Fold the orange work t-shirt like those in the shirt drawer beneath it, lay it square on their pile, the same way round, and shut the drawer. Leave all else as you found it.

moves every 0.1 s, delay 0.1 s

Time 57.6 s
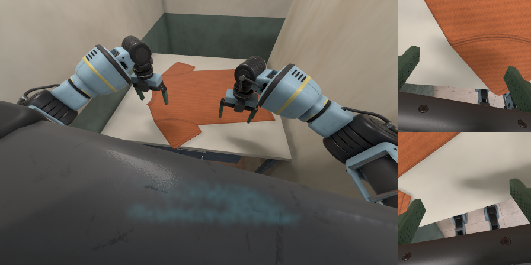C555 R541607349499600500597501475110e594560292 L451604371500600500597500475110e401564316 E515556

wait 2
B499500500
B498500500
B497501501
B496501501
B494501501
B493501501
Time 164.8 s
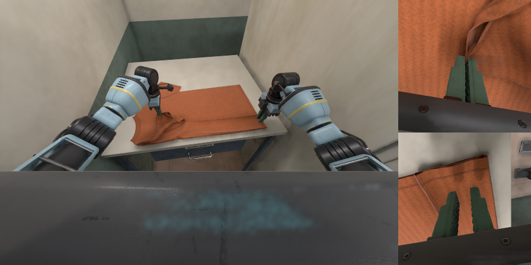C554 R580626369488599498516500401016e603581295 L449628379500600501516501401003e427575305 E500554

L498490512510500501500
L499491512510500501500
L500496512509500502500
L501502513509500502500
L502504514509500501500
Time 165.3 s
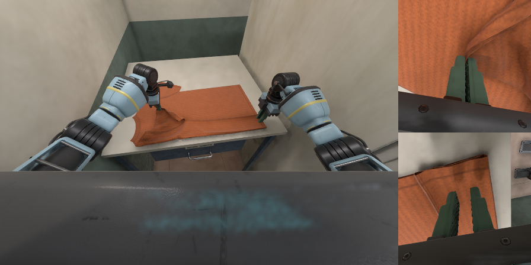C554 R580626369488599498516500401016e603581295 L449624386497598518515518403003e424577304 E500554

L501504513508500501500
L500503508505500501500
L500501503
hold
hold
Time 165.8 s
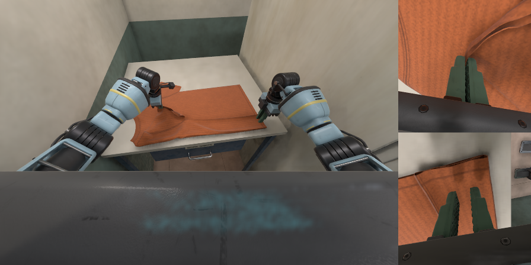C554 R580626369488599498516500401016e603581295 L449626390496596527515528405003e425577304 E500554

hold
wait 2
L503512499497500499500
L506521498494500499500
L505516499
hold
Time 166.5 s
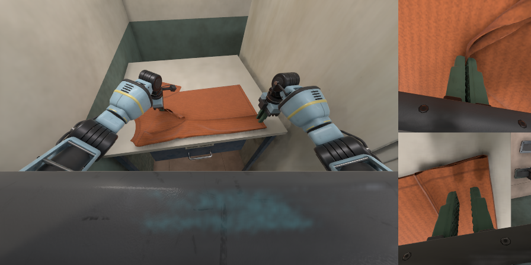C554 R580627369488599498516500401016e603581295 L451631390497598522515522404003e429577305 E500554

hold
hold
hold
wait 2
R498495509503500502509 L499500505502500500520
R497491518505500504514 L499499510505500501524
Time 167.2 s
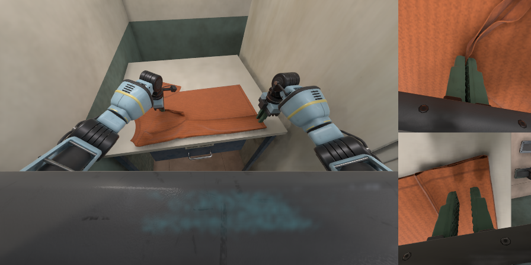C554 R580626369488599499516500401016e603581295 L451632390496597522515523404005e429577305 E500554

R496491520505500503500 L499497512506500501500
R496494518505501502506 L498497512506500501504
R497494517505501501500 L498497512506500501500
R497494517505500500500 L499495510506500501503
R496495517505500500500 L499486507505500500500
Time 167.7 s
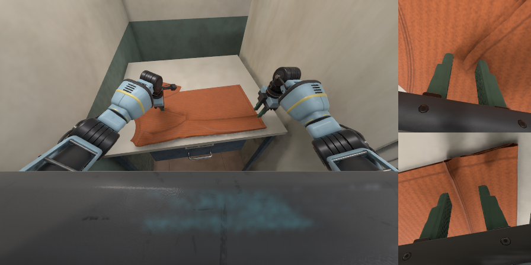C554 R578622379483598508515511402036e599577300 L450630396495594532514533407033e430576305 E500554

R496497516505500501500 L499478504504500500503
R496497516505500501500 L499474502e490493502
R497497515505501501500 L500476501502500501500e491492502
R498498510 L500485501
R499499504502500500500
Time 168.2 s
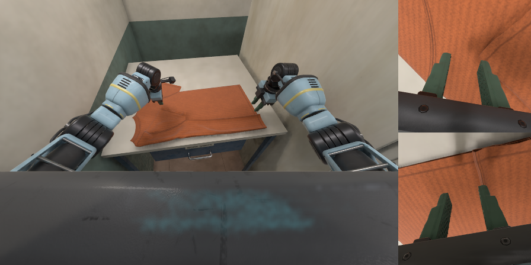C554 R576620388482597517514519403036e596574302 L449619398494592538514539409036e425573306 E500554

R500501500 L500500500
hold
hold
Le505505498
L501500501e510510497
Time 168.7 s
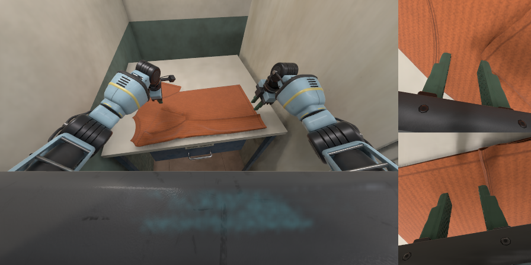C554 R576620388482597518514520403036e596575302 L449618398494592538514539409036e426574306 E500554

L501501500e512511497
Le513511496
Le514509496
Le514509496
Le514508497
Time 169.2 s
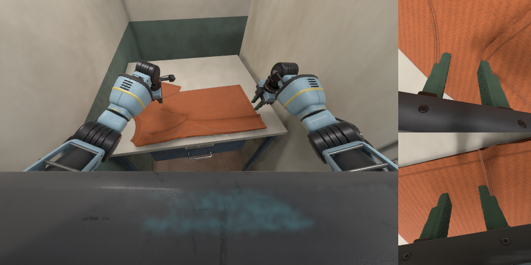C554 R576620388482597518514520403036e597575302 L449618398494592538514539409036e433580304 E500554

Le512506497
hold
hold
hold
B502500500
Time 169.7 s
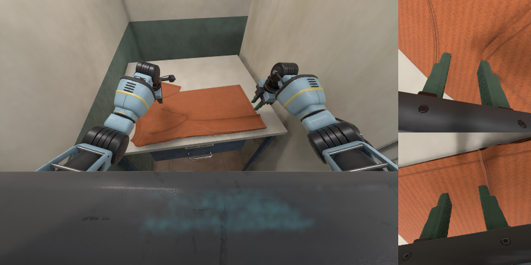C554 R576620388482597518514520403036e597575302 L449618398494592538514539409036e436581303 E500554

B510501500
B521502499
B533503498
B544505498
B552506498
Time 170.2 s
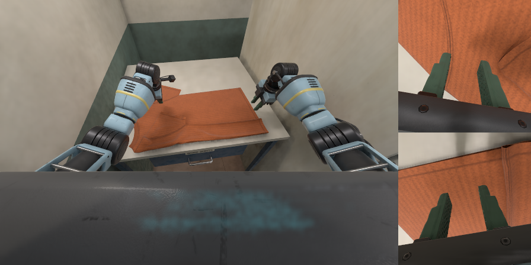C554 R576620388482597518514521403036e596575303 L449618398493592539514539409036e436581304 E500554

B558506497
B563506497
B565506497
B564506497
B562506497
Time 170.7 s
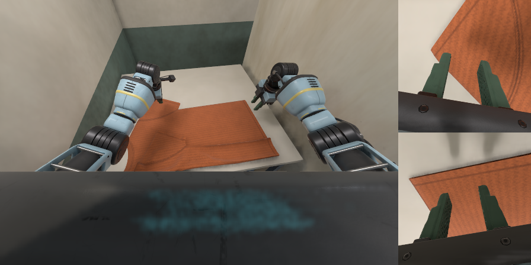C554 R576620388482597518514520403036e596575302 L449619398493592538514539409036e436581303 E500554

B557506497
B550505497
B541504498
B531503499
B520502499
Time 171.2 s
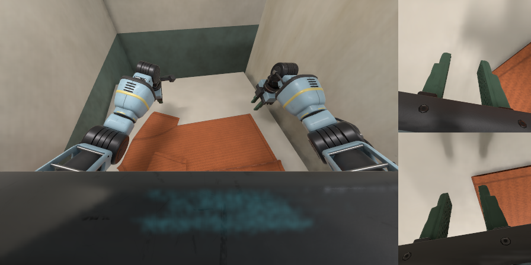C554 R576620388482597517514520403036e596575301 L449619398494592538514539409036e436581302 E500554

B509501499
hold
hold
hold
hold
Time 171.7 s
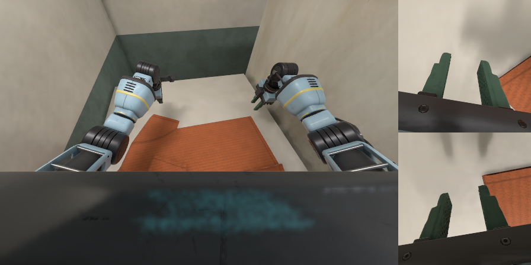C554 R576620388482597518514520403036e596575303 L449618398494592538514539409036e436581304 E500554

hold
hold
hold
R497504496497500497500 L496505492495500499500
R495508492494499495500 L493511486489499498500
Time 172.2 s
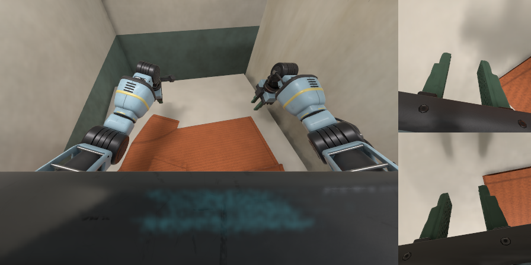C554 R575621387484597516514518403036e596575303 L449619397494593536514536408036e436581303 E500554

R493509491492499494500 L491513483487499498500
R494509491492499494500 L492512483487499498500
R494509490493499493500 L491512483487499498500
R494509490493499493500 L492511483487499498500
R493508490492499494500 L491511483487499498500
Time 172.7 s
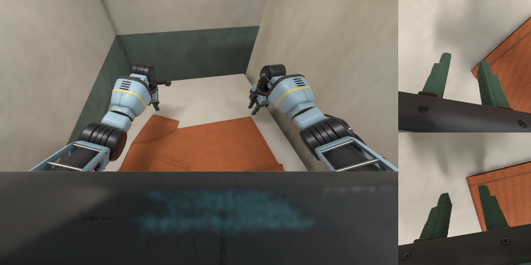C554 R572626382496600502517503402036e590573305 L444626388498599512517512402036e435578305 E500554

R494508491493499494500 L492511484488499498500
R497505495496499496500 L495507490492500498500
hold
hold
L500500499
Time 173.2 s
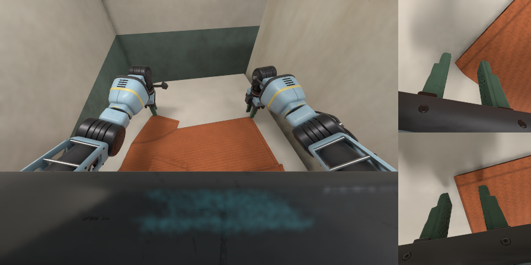C554 R570628380501600495519495402036e586572307 L442629383501600500518500402036e435575306 E500554

hold
hold
R501505499 L497505499499500500500
R502509499 L495509498497500500500
R503511499 L494511498496500500500
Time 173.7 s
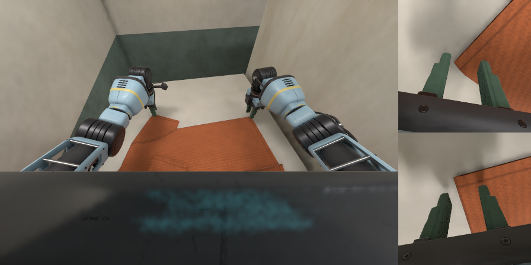C554 R571630379501600495519495402036e586573306 L441631382501600498518498402036e435575307 E500554

R502510500 L495509499497500500500
L497506498
R500502500
L499500500
hold
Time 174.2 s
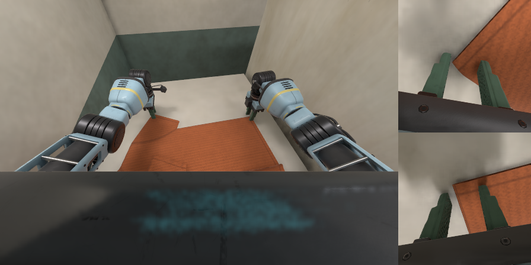C554 R571633379501600495519495402036e586573306 L440634382501600495518495402036e436573308 E500554

hold
R500505500 L500504500
R500508499 L500507500
R500506499
L500501501
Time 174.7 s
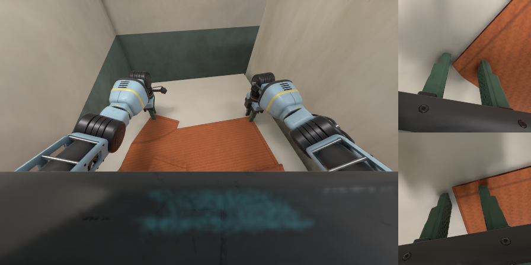C554 R571635379501600495519495402036e585574306 L439635382501600495518495402036e436572308 E500554

R500501500
hold
L500500500
hold
L500501500
R500502500 L500502500
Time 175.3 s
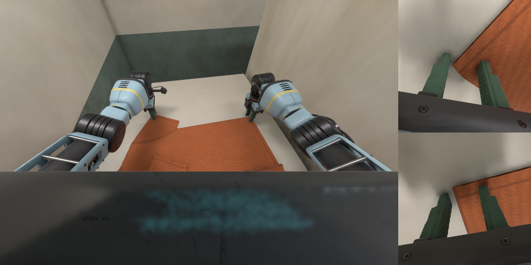C554 R571635379501600495519495402036e585574306 L439636382501600495518495402036e436572308 E500554

R500502500500500500494 L501502499500500500494
R500502498 L501502498
R501502497500500500493 L500502497500500500488
R501502497 L500502497
R501502497500501500494 L500502497500500500494
R501502496 L501502496
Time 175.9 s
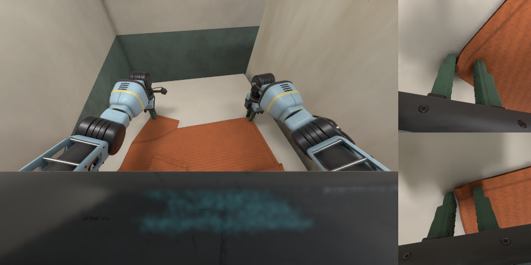C554 R571635378501600495519495402019e587575305 L440636381501600495518495402019e435575307 E500554

R501502497500500500494 L501502496500500500494
R501502496 L501502496
R501502496500500500495 L500502497500499500496
R502502496 L500502496
L500502497499500500497
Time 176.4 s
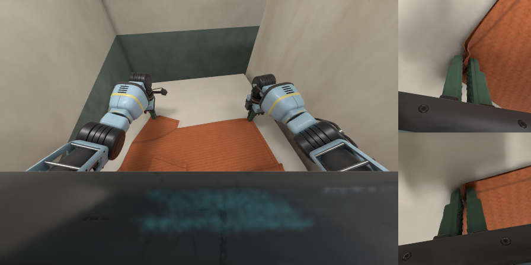C554 R572635376501600496518495402006e589577304 L440636379501600496518496402007e434579304 E500554

R501502499 L500502498
L500502499500500500504
hold
R501502499 L500502500500500500495
hold
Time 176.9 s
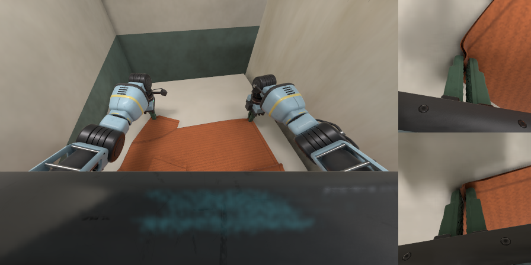C554 R572635376501600496518495402006e590577303 L440636378501600495518495402006e434579304 E500554

hold
hold
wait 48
R501498498502500502500 L501492497504500499500
R501492497504500504500 L501482495509500499500
R502488496505500505500 L501475493511500499500
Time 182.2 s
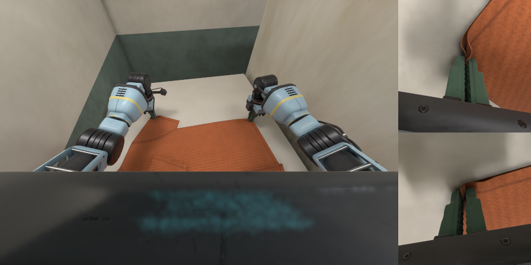C554 R572633374499600498519499402006e593579300 L441632377501600502518502402004e431585300 E500554

R501485496505500505500e515508488 L502471492512499499500
R501489496505500504500e513509488 L502474492512499499500
R501492497506500502500e513507488 L502478492512500501500
R501492498507501501500 L502478493511500502500
R501493497506501501500 L502479492511500502500
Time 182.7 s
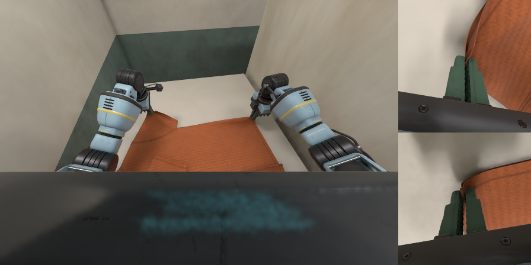C554 R573627373493599510518511402006e601583295 L442617373500597525518524405004e425595291 E500554

R500494496506500502500 L502480490512500501500
R501494495506500502500 L503481488512499502500
R501493495506500501500 L503481487511499502500
R501493495506500501500 L503481486511500502500
R500495496505500501500 L502487490508500501500
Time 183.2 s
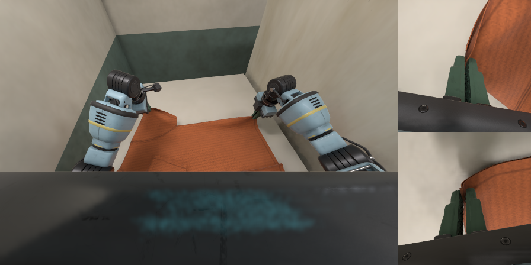C554 R573623371490597522517523404006e607585289 L443606366496589546517545413004e421601283 E500554

R501499498
hold
hold
L500500500
hold
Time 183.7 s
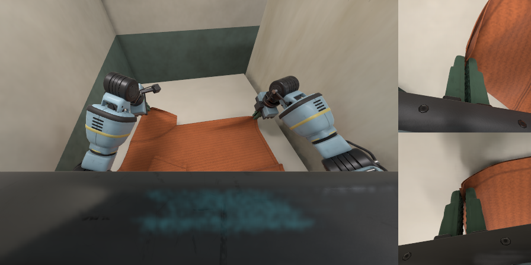C554 R573622370490597523517525405006e609586287 L444605365496588548517548414004e421602282 E500554

L500500500
R500501499
hold
hold
R500500500
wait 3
R500500501 L500500501 B499500500
R499500502 L499500503 B498499500
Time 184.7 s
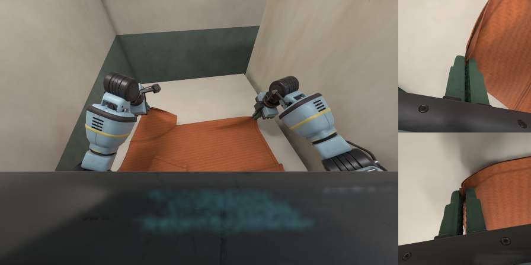C554 R573623370490597523517525405006e609586287 L444605365496588548517548414004e421601282 E500554

R499500503 L499500504 B497499500
R499500505 L499500505 B495499500
R499500506 L499500507 B493498501
R498500507 L498500508501500500500 B492498501
R498500509 L499499509 B491498501
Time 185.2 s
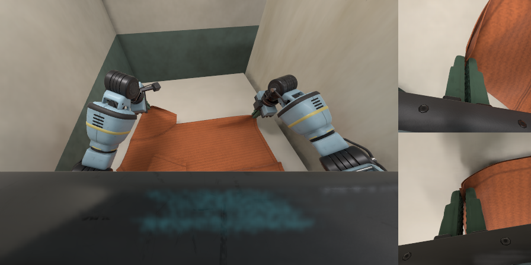C554 R573623373490597523517525405006e607585290 L443605369496588548517548414004e421600284 E500554

R498500510 L498500511 B489497500
R497500511 L497500512 B488496501
R498500512 L498499512 B487496501
R498500513 L498499513 B486497501
R497499514 L497500515500501500500 B485497501
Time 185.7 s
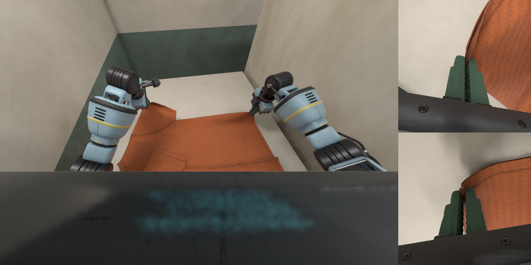C554 R571623379490597523517525405006e602582294 L441605376496588548517548414004e422597287 E500554

R496500514 L496500515 B485496501
R497500515500501500500 L497500516 B485495501
R498500515 L499500516 B485495501
R498500515 L498500516 B484496501
R497500515 L497500516 B484496501
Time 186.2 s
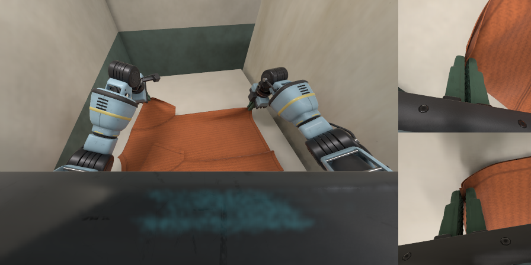C554 R569623387490597523516524404006e595578300 L440605384497588548517548414004e423592292 E500554

R496499514 L496500515 B484496501
R497499515 L497499515 B485496501
R498501514 L498499515 B486496501
R498500513 L497500514 B487496501
R498500512 L497500513501501501500 B487497501
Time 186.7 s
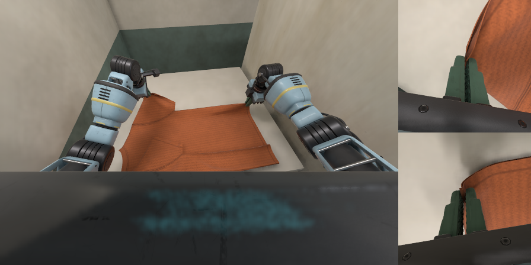C554 R568623395490597523516524404006e588572306 L438605392497588548517548414004e424587297 E500554

R498499511 L498500512 B488497501
R498500510 L498500511 B489497501
R498500509501501500500 L498500509 B491497500
R499500508 L499500508 B492498500
R499500506 L499500507 B494499500
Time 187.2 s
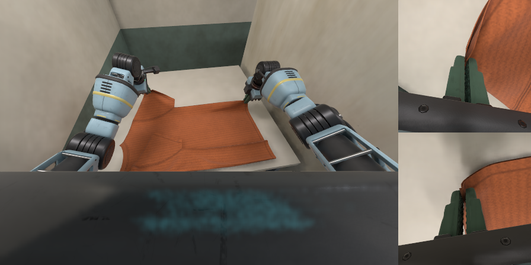C554 R567623400490597524515525404006e581566310 L437605398497587548516548414004e425583300 E500554

R499500505500500499500 L499500505 B495499501
R499500503 L499500503
R500500502 B498499500
L500500501
hold
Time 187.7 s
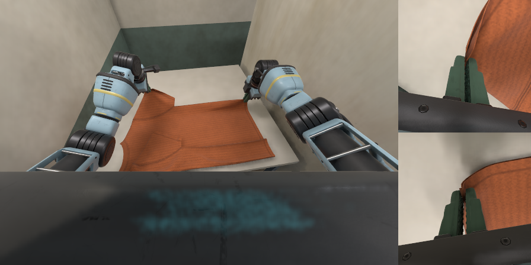C554 R567623402490597523516525404006e578563312 L437605399497587548516548414004e426582301 E500554

hold
hold
hold
hold
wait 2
R500497498 L502492492502500500500
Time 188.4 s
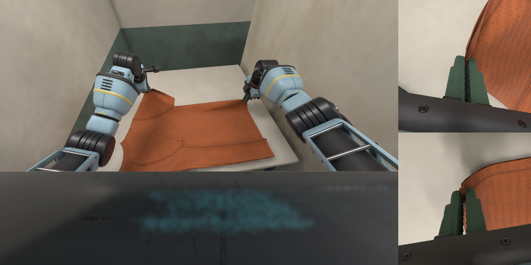C554 R566623402490597524516525404006e578563312 L437605399497587549516548414004e426582301 E500554

R501494495 L503484483504500500500
R502493492 L504481479505500501500
R502494492500500501500 L504482478504500501500
R502495492 L505484477504500501500
R502495491499500500500 L505486476505500500500
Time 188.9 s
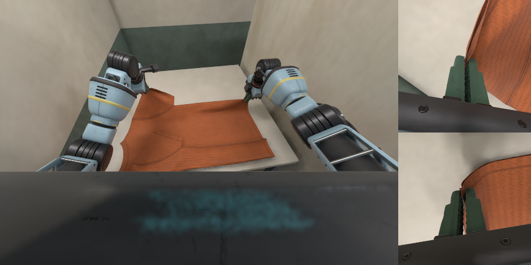C554 R567620399490597524515525404006e585568309 L439597390495583555515555418003e422589295 E500554

R502495490 L505487474505500500500
R502495490 L504487473505499501500
R502497489 L505490473504499501500
R502498489 L506493472504500501500
R502498489 L505494472505500501500
